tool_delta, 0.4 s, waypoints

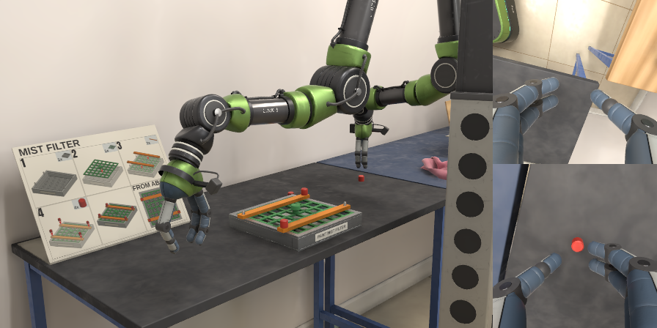R 389 492 2001, 0 100 0, -31 0 -95, 31, tips 0 -25 146, 12 24 147, -12 24 147. L -125 397 1043, 0 100 0, -61 0 -79, 38, tips 0 28 146, 12 -27 147, -12 -27 147. Base. Camera 559, -1 24 97, 100 3 0

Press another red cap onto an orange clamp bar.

R496501547491500500501t500500500i500500500m500500500 L500500500500500500501t500500500i500500500m500500500 B500500500
